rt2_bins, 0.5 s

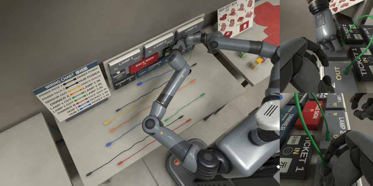R 733 -250 259, 80 -1 -59, 19 96 23, 0, tips 17 34 108, 25 56 109, 6 44 67, -13 40 60. L 691 -120 326, 76 -8 -64, -7 98 -20, 9, tips 17 -29 107, 25 -64 109, 6 -44 75, -13 -40 67. Base. Camera 185 489 1279, 35 -25 -90, -58 -81 0

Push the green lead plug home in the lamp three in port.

0 130 129 129 128 128 128 255 129 131 126 128 125 126 128 129 125 128 130 126 128 128 128 128 128 128 231 128 128 128 128 128 128 128 128 128 128 128 128 128 128 128
